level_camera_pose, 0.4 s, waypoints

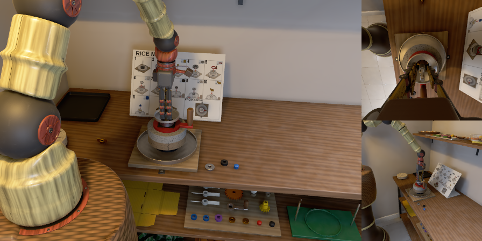R -46 663 1093, -1 100 -1, 11 1 99, 32. Base. Camera 840, 1 54 84, 100 -1 0
R488666523499600499511501599032 B500500500

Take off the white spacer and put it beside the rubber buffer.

R489666523500600499511501599000 B501500500
